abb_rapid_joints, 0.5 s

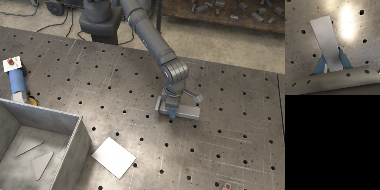R joints -41 67 28 3 80 133, 611 528 932, 4 10 -99, 100 -4 4, 44. Camera 1091 511 1736, -54 -12 -83, -23 97 0
MoveAbsJ [-41.0,66.6,27.6,3.0,80.1,132.6], vmax, fine, tool0;
g_MoveTo 43.9;

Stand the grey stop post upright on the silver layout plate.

MoveAbsJ [-35.4,53.7,46.4,14.6,56.9,131.4], vmax, fine, tool0;
g_MoveTo 33.9;
